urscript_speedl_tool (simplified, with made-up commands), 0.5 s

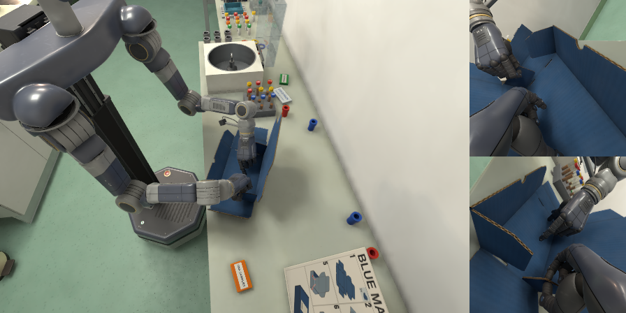R 29 787 370, 40 91 -14, 33 -1 94, 0, tips 17 37 106, 20 50 108, 7 45 63, -10 42 56, -22 42 51. L 48 822 528, 22 97 -5, 22 0 98, 54, tips 11 0 125, 13 -95 126, 6 -44 73, -10 -40 65, -22 -40 59. Base. Camera 838, 0 82 57, 100 0 0

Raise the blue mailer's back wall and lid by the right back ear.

right: speedl(in_tool([0.017, 0.000, 0.015, 0.01, -0.03, 0.00]), a=5)
right: rq_move(255)
right: set_thumb([0.001, -0.002, 0.000])
right: set_index([0.001, 0.003, 0.002])
right: set_middle([0.000, 0.000, 0.000])
right: set_ring([0.001, 0.002, -0.002])
right: set_little([0.000, 0.000, 0.000])
left: speedl(in_tool([0.001, 0.000, -0.001, 0.00, 0.00, 0.00]), a=5)
left: rq_move(97)
left: set_thumb([0.000, 0.000, 0.000])
left: set_index([0.000, 0.000, 0.000])
left: set_middle([0.000, 0.000, 0.000])
left: set_ring([0.000, 0.000, 0.000])
left: set_little([0.000, 0.000, 0.000])
set_base([0.000, 0.000, 0.000])
